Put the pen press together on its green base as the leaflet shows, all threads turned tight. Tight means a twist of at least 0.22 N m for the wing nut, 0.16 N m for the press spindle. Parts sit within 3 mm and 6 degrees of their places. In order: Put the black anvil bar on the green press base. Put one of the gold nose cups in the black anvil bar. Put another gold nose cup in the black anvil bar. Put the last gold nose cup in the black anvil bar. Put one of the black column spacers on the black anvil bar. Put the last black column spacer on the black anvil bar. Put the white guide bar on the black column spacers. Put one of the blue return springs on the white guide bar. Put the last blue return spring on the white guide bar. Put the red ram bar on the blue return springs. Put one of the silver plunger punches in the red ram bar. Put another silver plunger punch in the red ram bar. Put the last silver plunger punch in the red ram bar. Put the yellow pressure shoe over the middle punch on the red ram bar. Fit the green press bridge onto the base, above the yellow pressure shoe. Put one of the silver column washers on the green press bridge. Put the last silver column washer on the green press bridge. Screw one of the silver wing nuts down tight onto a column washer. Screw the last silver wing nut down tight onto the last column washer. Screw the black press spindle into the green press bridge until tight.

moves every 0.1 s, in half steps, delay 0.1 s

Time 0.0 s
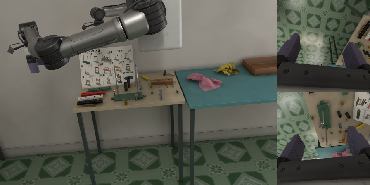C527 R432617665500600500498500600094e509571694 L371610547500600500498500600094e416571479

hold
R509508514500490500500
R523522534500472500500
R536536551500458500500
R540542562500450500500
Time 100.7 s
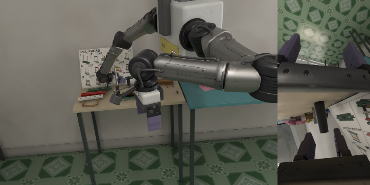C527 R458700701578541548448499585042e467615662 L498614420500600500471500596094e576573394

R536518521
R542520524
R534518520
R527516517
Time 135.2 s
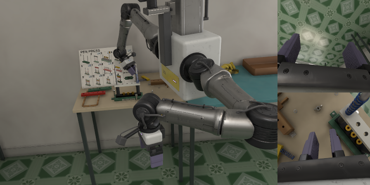C527 R482683686552577464454490412027e483574677 L498649420500600500471500596094e576607394

R524538578508460536500
R524536578508460536500
R524536578508460536500
R524536578508462536500
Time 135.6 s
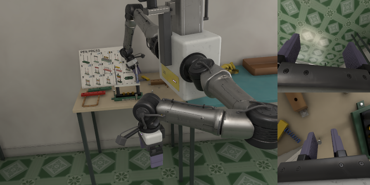C527 R487691702538591482485487402032e489576680 L498649420500600500471500596094e576607394

R522538577508462536500
R522536575508462536500
R521532572509462534500
R518528564508466531500
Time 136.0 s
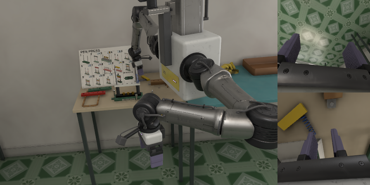C527 R492700720513599496519494402032e502582687 L498649420500600500471500596094e576607394

R514524550505474525500
R509516534504482518500
R505508516
hold
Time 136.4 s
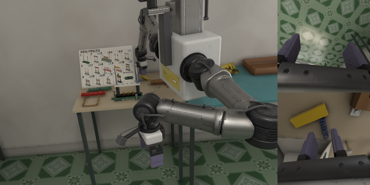C527 R494703728500600500533500406032e510587689 L498649420500600500471500596094e576607394

hold
hold
hold
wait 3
R489522494500498500500
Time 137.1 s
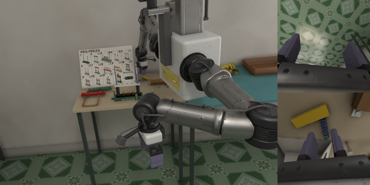C527 R494703728500600500533500406032e510587689 L498649420500600500471500596094e576608394

R481544492
R483552493
R494544499
R500538500
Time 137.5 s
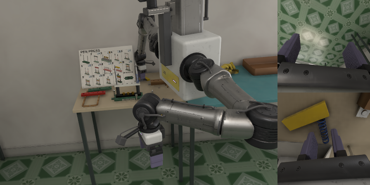C527 R491713727500600500534500406032e506595690 L498648420500600500471500596094e576608394

R502532501
R500520500
hold
hold
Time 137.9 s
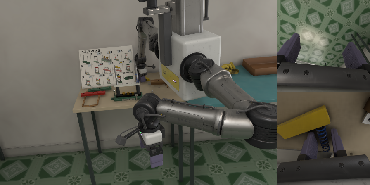C527 R491717727500600500534500406032e505599690 L498649420500600500471500596094e576607394

R500500500500500500468
R500500500
hold
hold
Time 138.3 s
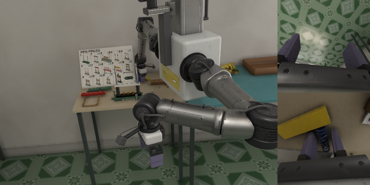C527 R491717727500600500534500406031e505599690 L498649420500600500471500596094e576608394

hold
hold
hold
hold
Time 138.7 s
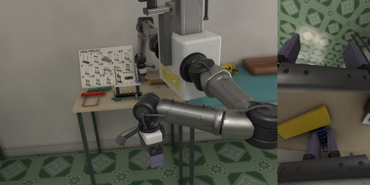C527 R491717727500600500534500406017e505599690 L498649420500600500471500596094e576608394

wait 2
R502468496499502497500
R506438489497506494500
R516424470489516483500
R524426447479528471500
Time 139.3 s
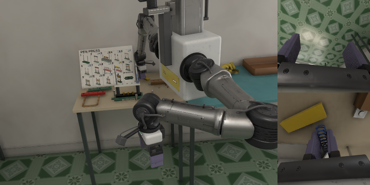C527 R493707724506600497528495404017e506589689 L498649420500600500471500596094e576608394

R524428433476534465500
R520432432474536464500
R514432435474536464500
R507434436474536464500
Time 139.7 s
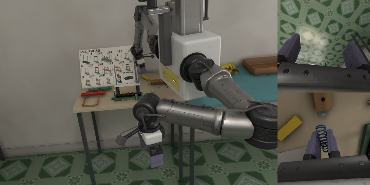C527 R497694712525594478504477403017e503580686 L498649420500600500471500596094e576608394

R495434436474536464500
R483436437474536464500
R472438438474536464500
R464440440474536464500
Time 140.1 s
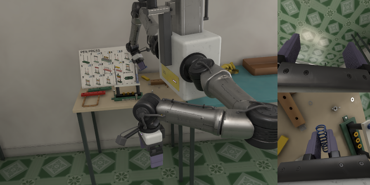C527 R494678697540578451467462413017e498573682 L498649420500600500471500596094e576608394

R453442444473536465500
R444444443473536465500
R437444444474538464500
R434444445474538464500
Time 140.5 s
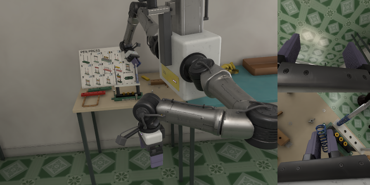C527 R483666685542556428437461433017e495574682 L498649420500600500471500596094e576608394

R431444446473536465500
R431444446473536465500
R430444447474538464500
R430444449474538464500
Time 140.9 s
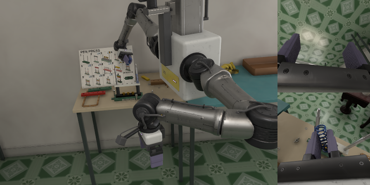C527 R469654674532531410413471459017e492576681 L498649420500600500471500596094e576608394

R430446449473536465500
R431446450473536465500
R433448451475536466500e489486490
R438454458480532469500
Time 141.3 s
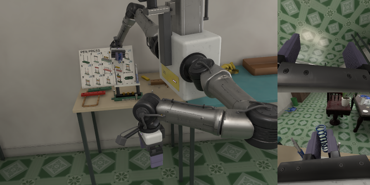C527 R457644664515510402402488484017e491575681 L498649420500600500471500596094e576608394

R458484473486522479500
R477510488491512491500
R493514496
R498506499
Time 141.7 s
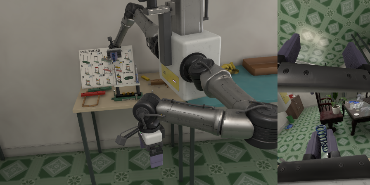C527 R449642659503500400400500497017e489576681 L498649420500600500471500596094e576608394

hold
R500500500
R500502500
R500514500
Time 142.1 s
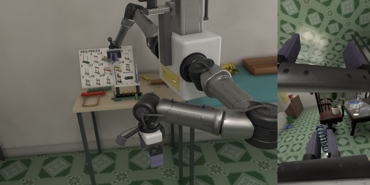C527 R449642659502500400400500498017e489576681 L498649420500600500471500596094e576607394

R500526500498500499500
R501536498
R501542498
R500548500
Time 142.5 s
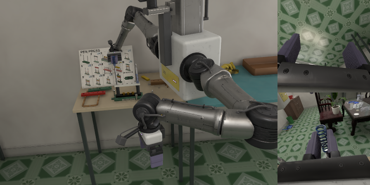C527 R449649659503499400400500497017e489583683 L498649420500600500471500596094e576607394

R500548500
R500530500
hold
hold
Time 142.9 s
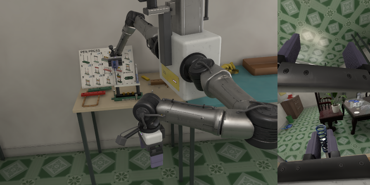C527 R449655659503499400400500497017e489589684 L498649420500600500471500596094e576607394

R500500500
R500506500
R500530500
R500556500
R500576500500502500500
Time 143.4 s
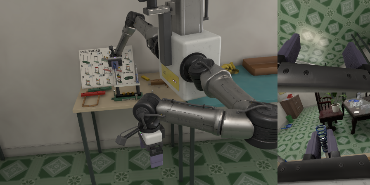C527 R449660659503499400400500497017e489595685 L498649420500600500471500596094e576607394

R500582500
R500570500
R500550500
R500534500
